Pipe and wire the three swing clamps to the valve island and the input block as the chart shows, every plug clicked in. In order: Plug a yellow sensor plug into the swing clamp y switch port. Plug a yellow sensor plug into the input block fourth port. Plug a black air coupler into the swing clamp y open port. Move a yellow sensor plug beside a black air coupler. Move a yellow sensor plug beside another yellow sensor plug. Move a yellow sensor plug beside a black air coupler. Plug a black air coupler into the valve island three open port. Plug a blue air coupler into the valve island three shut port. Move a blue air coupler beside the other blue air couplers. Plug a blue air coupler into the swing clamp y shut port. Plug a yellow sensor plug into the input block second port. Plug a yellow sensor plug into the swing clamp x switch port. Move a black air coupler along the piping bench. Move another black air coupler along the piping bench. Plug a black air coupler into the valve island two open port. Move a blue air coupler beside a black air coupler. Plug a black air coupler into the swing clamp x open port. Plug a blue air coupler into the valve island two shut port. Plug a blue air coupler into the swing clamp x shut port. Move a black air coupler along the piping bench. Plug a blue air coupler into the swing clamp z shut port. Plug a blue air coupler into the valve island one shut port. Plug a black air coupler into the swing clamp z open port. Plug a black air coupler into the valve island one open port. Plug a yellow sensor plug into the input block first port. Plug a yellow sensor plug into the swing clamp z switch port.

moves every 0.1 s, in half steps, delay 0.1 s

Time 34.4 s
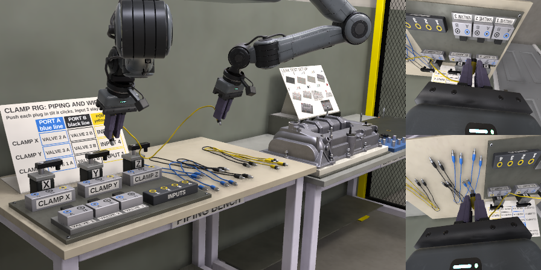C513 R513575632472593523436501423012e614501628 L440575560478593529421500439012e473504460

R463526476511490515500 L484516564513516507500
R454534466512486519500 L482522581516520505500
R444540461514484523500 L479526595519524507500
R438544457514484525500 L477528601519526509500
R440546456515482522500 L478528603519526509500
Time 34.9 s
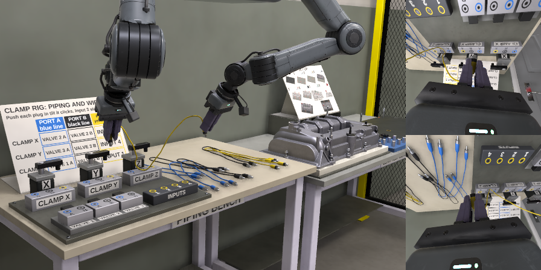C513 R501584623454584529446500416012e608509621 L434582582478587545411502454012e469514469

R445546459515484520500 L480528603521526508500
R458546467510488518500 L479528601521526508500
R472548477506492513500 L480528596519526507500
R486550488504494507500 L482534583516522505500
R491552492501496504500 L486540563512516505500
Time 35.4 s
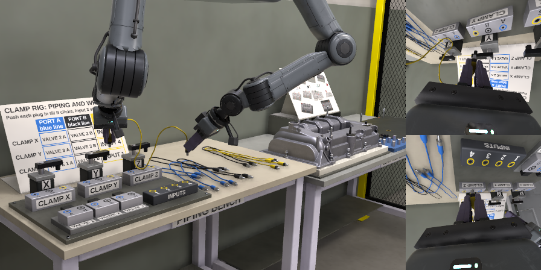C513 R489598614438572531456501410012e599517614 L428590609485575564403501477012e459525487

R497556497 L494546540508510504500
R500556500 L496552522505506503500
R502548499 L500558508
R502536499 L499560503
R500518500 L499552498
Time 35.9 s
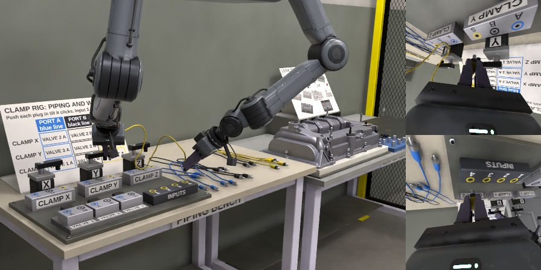C513 R488612614437571531457501410012e593521611 L427604617489571569401500484012e455529499

R500506500 L499538498
L502522499
hold
hold
hold
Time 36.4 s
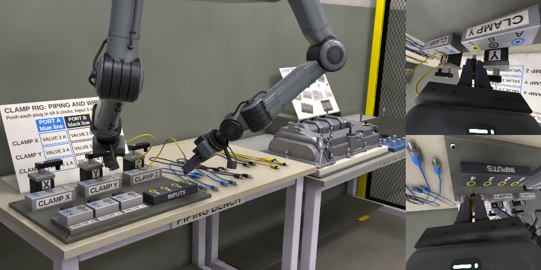C513 R488614614437571531457501410012e592522611 L427611617488571569401500484012e455530502

hold
hold
hold
hold
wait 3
R498510501 L500512500503500501500
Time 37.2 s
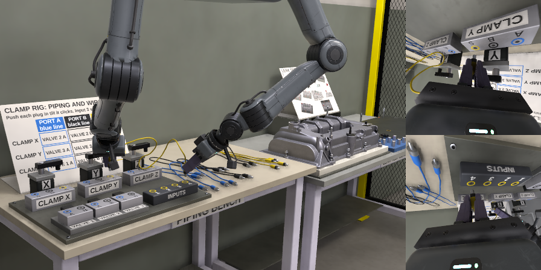C513 R488614614437571531457501410012e592522611 L427611617488571569401500484012e455530502

R499520503 L499522503504500501500
R499520503 L499520503
R501516502 L501516502502500499500
R500514500 L502516499
R499512498 L500514500
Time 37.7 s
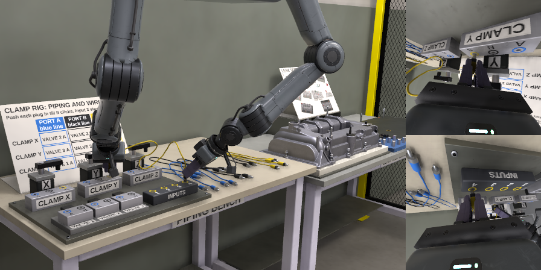C513 R488618614437571531457501410012e590523610 L427616617488569571401500484012e455530505

hold
R500504500
hold
hold
hold
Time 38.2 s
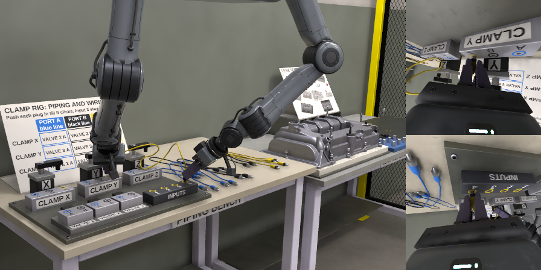C513 R488619614437571531457501410012e589523610 L427617617488569571401500484012e455530505

hold
hold
hold
R500508500 L500508500
R500514500 L500514500
R500516500 L500516500
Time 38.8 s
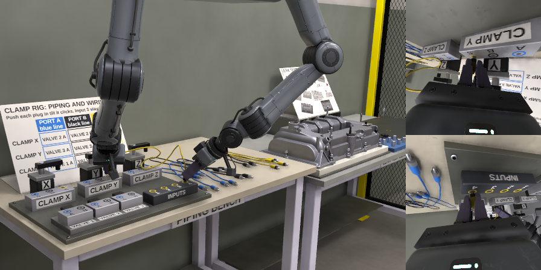C513 R488620614437571531457501410012e589524610 L427618617488569571401500484012e455530506

R500518500 L500518500
L500516500
hold
hold
R499506498500500500514 L500506500498500501515
R499502498500500500509 L500502500500500500508
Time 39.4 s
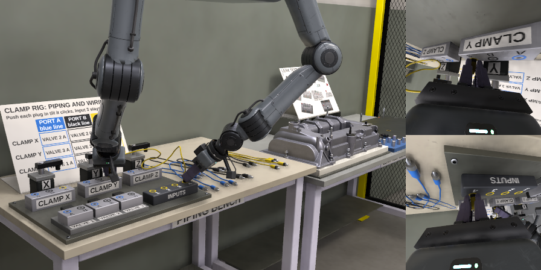C513 R488621614436571531457501410012e588524609 L427619617488569572401500484012e455531506

R500500500
L500500500
hold
hold
R499500498 L497500499
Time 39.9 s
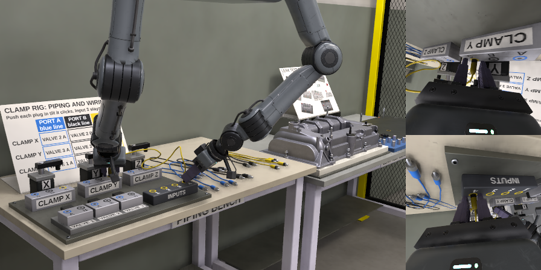C513 R488621614436571531457501410021e588524609 L427619618488569572401500484020e455531506

R503496497 L501496496
R513482494e515492508 L502482487
R522468489e526486511 L505466475
R526460488 L506454471
R524452488500504500500 L504446474
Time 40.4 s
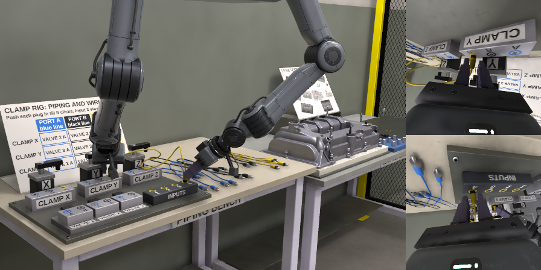C513 R490617613436571531457501410021e591522611 L427615615488569572401500484020e456530501

R519444494500514500500 L503430482
R512436498502522499500 L503416489
R506430500503528501500 L504414486497498499500
R504428505500530500500 L510422478493496498500
R509436508499526496500 L520444456486494496500
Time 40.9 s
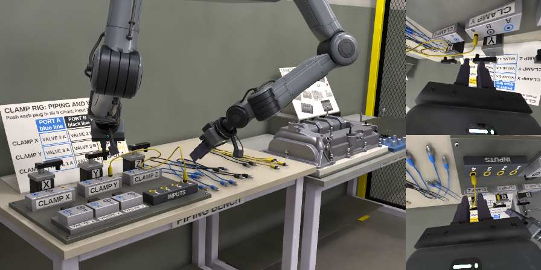C513 R495601611442571541444501417021e599518605 L428595609488570571401500483020e456525488

R512446511496520493500 L528464437479490492500
R516462512491508486500 L536482422474486491500
R522474516488496481500 L539492412470484491500
R527484519485490478500e518490538 L542494407467484489500
R529488518483486478500 L542494407470484491500
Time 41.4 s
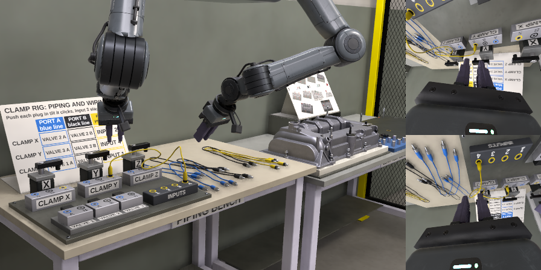C513 R499587614455579542434502425021e602515600 L437585590487584553404502472020e462518475

R528490516482484476500 L542496407470484491500
R530490516482484476500 L544496406467484489500
R528488516480484477500 L535494420472486492500
R529488518482484476500 L529496438479490494500
R524490516485486480500 L516500465488494495500
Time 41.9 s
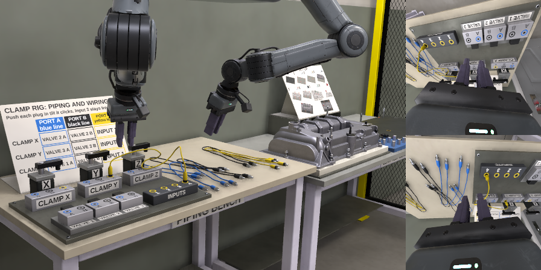C513 R507584619470593521447502415021e607510614 L448582566489596526409501458020e466509464

R520492510489490485500 L505502488
R514496506493496492500 L500500500498500501500
hold
hold
hold
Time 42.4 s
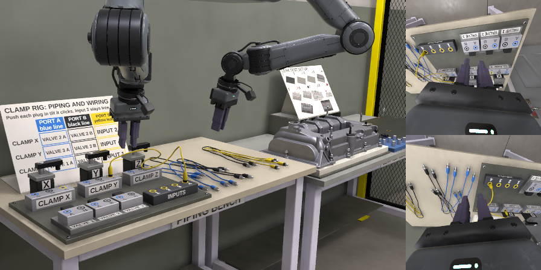C513 R512582621480597511453500412021e611508609 L450582561490597520410500456020e464508463

hold
hold
B500498500
B502494501
B504488501
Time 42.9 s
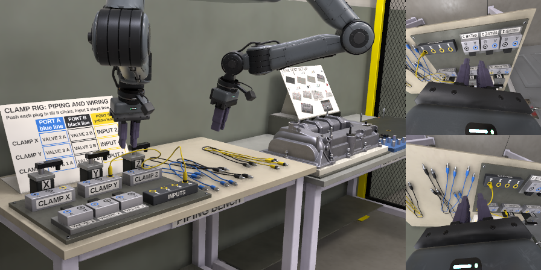C513 R512582622480597511453500412021e611508609 L450582562490597520410500456020e464508463

B505482501
B506477502
B508471503
B510465504
B512460504
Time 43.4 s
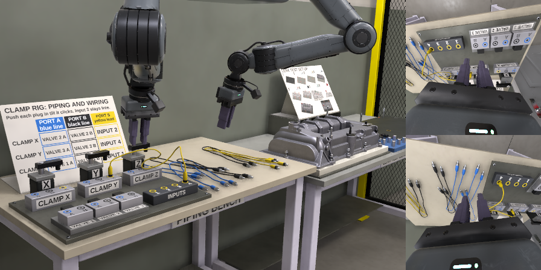C513 R518582633480597511454500411021e616508620 L457582572490597520411500455020e470508472

B513456504
B514452504
B515448505
B516443506
B517440506
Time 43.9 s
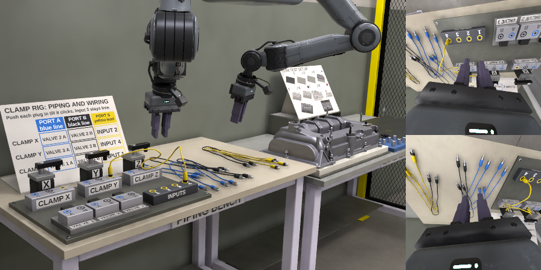C513 R530582657480597510455500410021e628508645 L470582596490597520412500453020e485508495

B518438506
B519436506
B520434506
B520433506
B520432507
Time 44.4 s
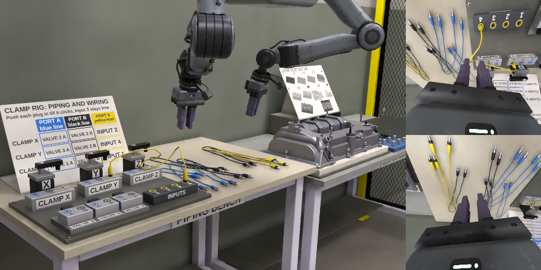C513 R546582691479597510458500409021e644508680 L488582628489597520413500451020e504508526

B520431507
B519432506
B519433506
B519435507
B519437506
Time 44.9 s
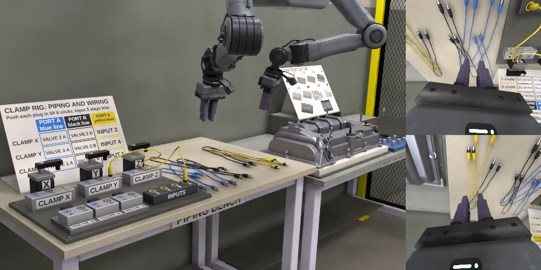C513 R562582726479597509460500408021e660508718 L505582661489597519414500449020e525508561

B518439506
B517442506
B516446505
B514449504
B513453504
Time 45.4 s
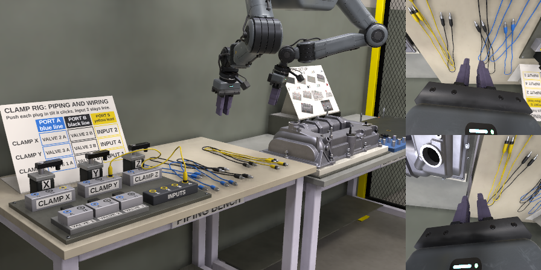C513 R575582757479597509462500408021e674508752 L520582691488597519415500447020e541508592

B512458504
B511464504
B509469503
B507474503
B506479502
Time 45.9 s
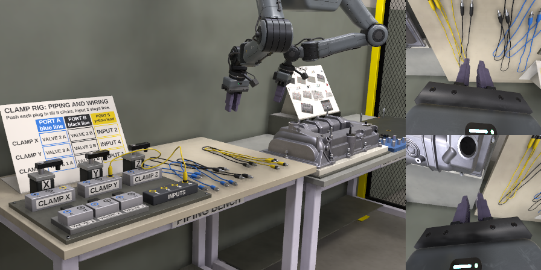C513 R583582777479597509463500407021e682508774 L529582710488597519416500446020e552508612

B505485501
B503491501
hold
hold
hold
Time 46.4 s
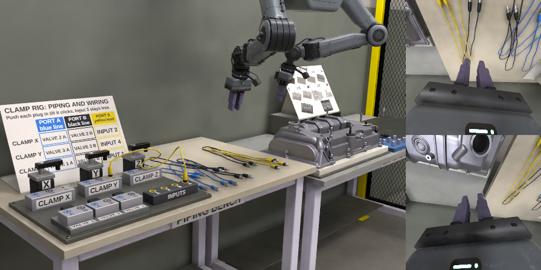C513 R585582782479597509464500407021e685508782 L531582715488597519416500446020e556508619

hold
L500502500
L501512497495500497500
L503522497489500493500
L503536497481498487500
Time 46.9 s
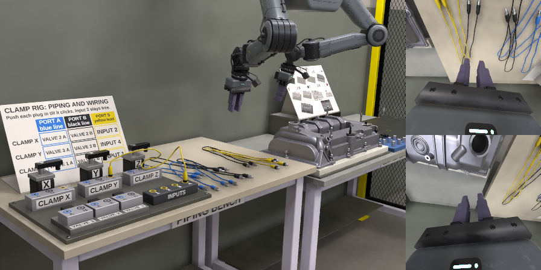C513 R585582782479597508464500407021e685508781 L531584715489598516416500446020e557509620

L506548492476498483500
L506554492474498483500
L507556489473498481500
L505556490471498482500
L510554493471498480500
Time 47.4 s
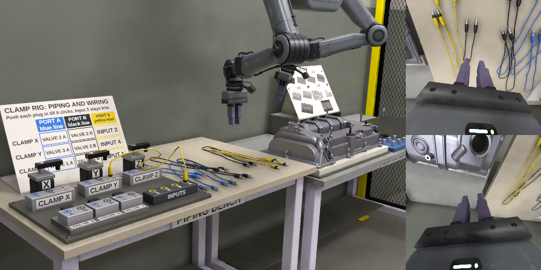C513 R585582782479597509464500407021e685508782 L533598712506600493417501444020e569519637

L505552490471498480500
L507552489473496481500
L506554492473498481500
L506552492471498482500
L506548492474498483500
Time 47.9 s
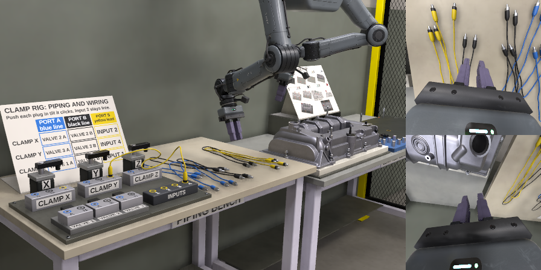C513 R585582782479597509464500407021e685508782 L535614710524591466418501442020e565527655

L506544492476498484500
L505534494481498487500
L502522499489498491500
L501510497494500495500
hold
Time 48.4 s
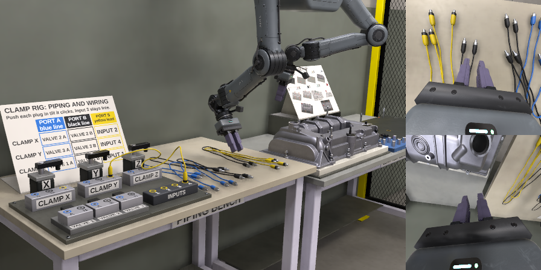C513 R585582782479597509464500407021e685508782 L536623709536580452419500441020e557531669

hold
hold
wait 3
L512510484495500497500
L523518467489498493500
L529522459489498491500
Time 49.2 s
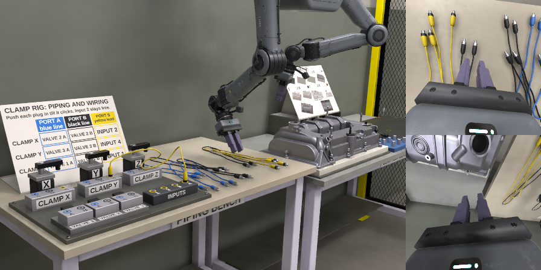C513 R585582782479597509464500407021e685508781 L537624707536579450419500441020e557531670

L529524459489500491500
L523522467491500492500
L514520479494500495500
L507522489
L503520495500500500480
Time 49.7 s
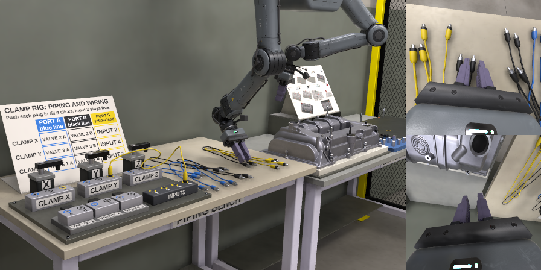C513 R585582782479597509464500407021e685508781 L544630697542571443420500440020e557532671

L502512499
L500506500
hold
hold
hold
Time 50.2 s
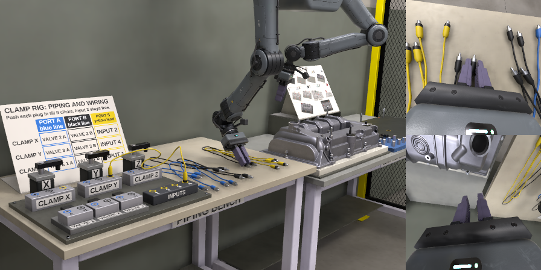C513 R585582782479597509464500407021e685508781 L544633697542571443420500440013e556532672

hold
hold
hold
L500498500
L500494500501500502500
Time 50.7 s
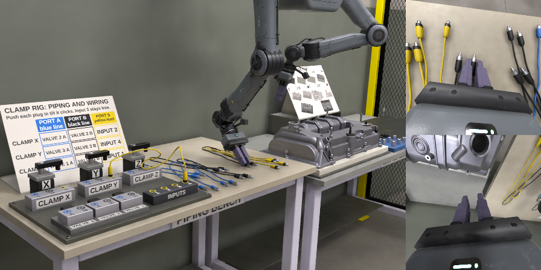C513 R585582782479597509464500407021e685508781 L544633697542571443420500440012e556532672

L499476498506500505500
L501458497511500509500
L501450502514500510500
L499450511518504509500
L494456527522510510500
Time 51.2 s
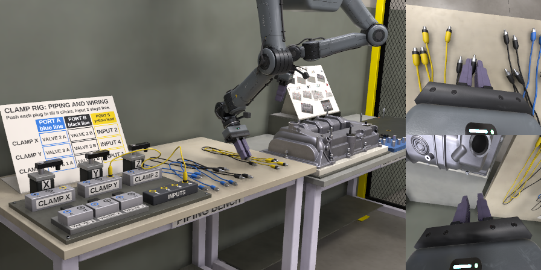C513 R585582782479597508464500407021e685508781 L544625697538577449420500440012e562530663

L494462540524514511500
L491464551526518511500
L490466556528520510500
L490466556530520507500
L490466556530518507500
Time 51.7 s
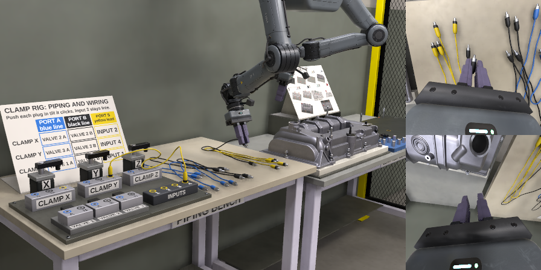C513 R585582782479597509464500407021e685508781 L542614708523591465412504453012e565527653

L489466558528518510500
L488464556528520510500
L491464557530520509500
L493464557530520509500
L493464557528520510500
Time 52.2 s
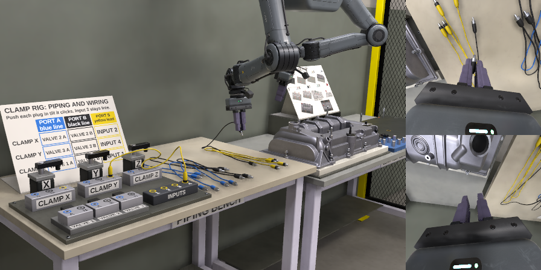C513 R585582782479597509464500407021e685508781 L539604724510599489404507472012e564525649

L491464557528518510500
L491462557530518509500
L492462555528520510500
L492468547524516509500
L493476538519512507500
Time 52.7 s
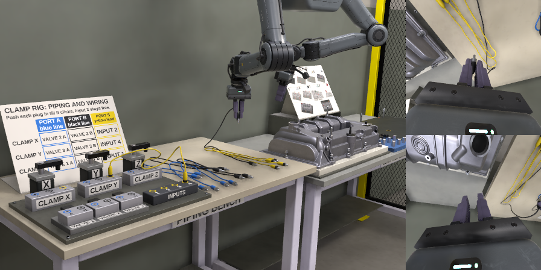C513 R585582782479597509464500407021e685508781 L537594740501599515400502493012e558525645

L498488521511508503500
hold
hold
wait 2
B500501500
B500506496
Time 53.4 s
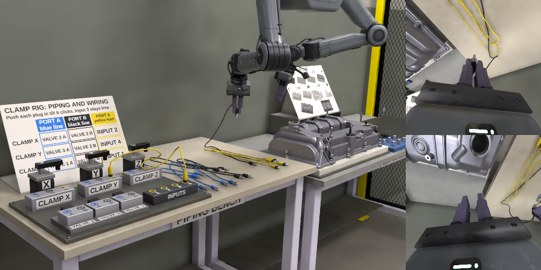C513 R585582782479597509464500407021e685508781 L536590745499597524400499499012e557525645

B500515488
B500525479
B500535472
L499498498 B500544466
B500552459
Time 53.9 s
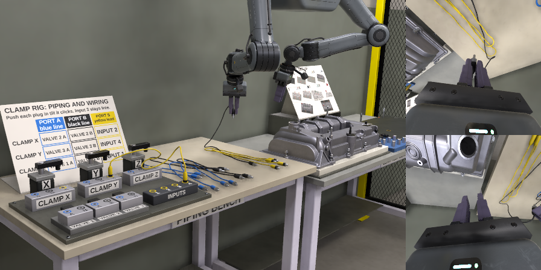C513 R583582775479597510458500409021e682508768 L531590741501597524400499505012e546525639

B501558454
B501562451
B502564449
B502565448
B501565449
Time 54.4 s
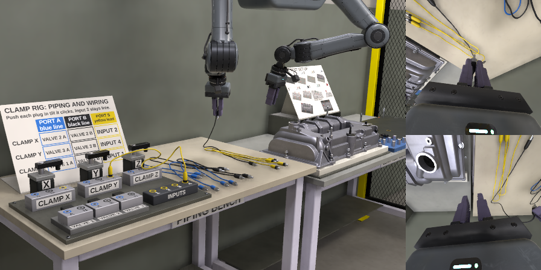C513 R570582752481597513443500418021e667508727 L514590727505597524403499522012e510525625

B501562450
B501558454
B501552458
B501545464
B501537471
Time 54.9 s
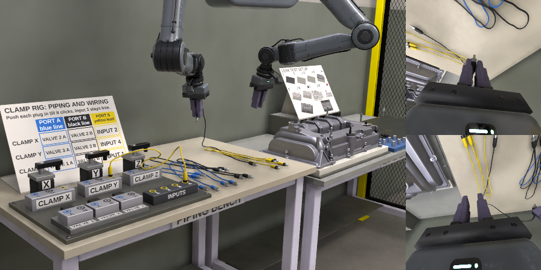C513 R554582731484597516428500430021e644508689 L494590718509597522408499540012e471525618

B500528478
B500517486
B500507494
hold
hold
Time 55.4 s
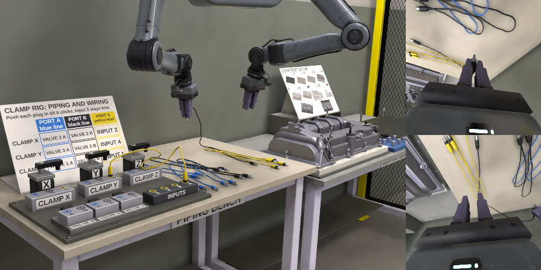C513 R546582724485597518423500436021e633508676 L485590715511597522412500547012e455525617

hold
hold
hold
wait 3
R503512495494500495500
R509524489489500491500
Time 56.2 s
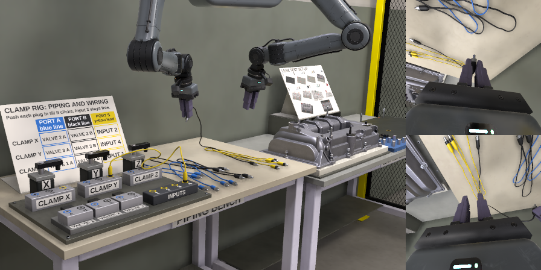C513 R546582724485597518424500436021e633508676 L485590715511597522412500547012e455525617

R513538481483500486500
R520548477479502481500
R521554474477502480500
R521554474474500479500
R521554473473502479500
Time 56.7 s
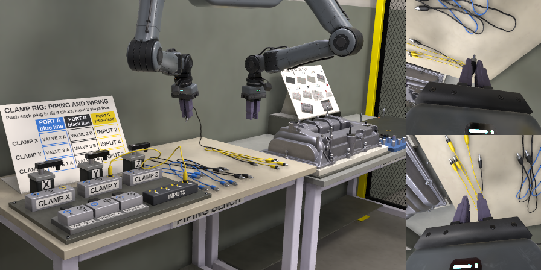C513 R550594719500600501423500436021e620514665 L485590715511597522412500547012e455525617

R521554474472502477500
R521554473474500477500
R523554474474500479500
R523554472474502479500
R521552473474502479500
